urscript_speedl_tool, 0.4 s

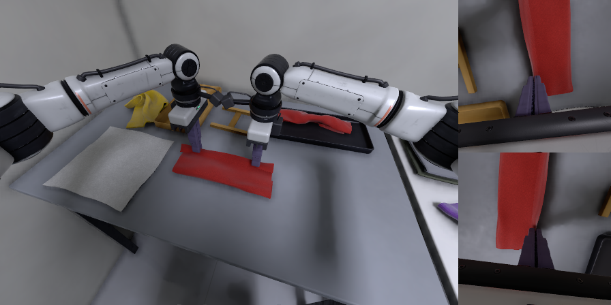R 80 426 350, 0 100 -1, 29 0 96, 2. L -101 426 406, 0 100 -1, -30 -1 -95, 2. Base. Head 0 48. Camera 468, 0 74 67, 100 0 0

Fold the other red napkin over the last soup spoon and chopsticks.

speedl(in_tool([-0.001, 0.017, 0.040, 0.00, 0.00, 0.00]), a=5) # right
rq_move(249) # right
speedl(in_tool([-0.001, -0.017, 0.040, 0.00, 0.00, 0.00]), a=5) # left
rq_move(249) # left
set_base([0.000, 0.000, 0.000])
set_head([0.00, 0.00])
